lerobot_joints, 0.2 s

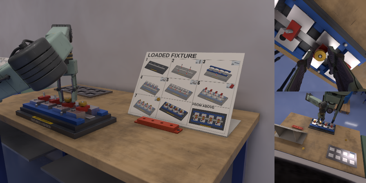R joints 83 105 -60 133 -59 100 13, 515 -63 959, 0 0 -100, 69 -72 0, 38. Torso joints 596. Base. Camera 82 -832 1164, 72 66 -22, 67 -74 -2
{"j1.pos": 83.3, "j2.pos": 104.6, "j3.pos": -60.2, "j4.pos": 132.9, "j5.pos": -58.7, "j6.pos": 100.5, "j7.pos": 12.9, "grip.pos": 32, "t1.pos": 596.0, "forward.pos": 0.0, "left.pos": 0.0, "turn_left.pos": 0.0}

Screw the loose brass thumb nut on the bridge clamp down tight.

{"j1.pos": 83.3, "j2.pos": 104.6, "j3.pos": -60.2, "j4.pos": 133.0, "j5.pos": -58.7, "j6.pos": 100.4, "j7.pos": -15.1, "grip.pos": 32, "t1.pos": 596.3, "forward.pos": 0.0, "left.pos": 0.0, "turn_left.pos": 0.0}
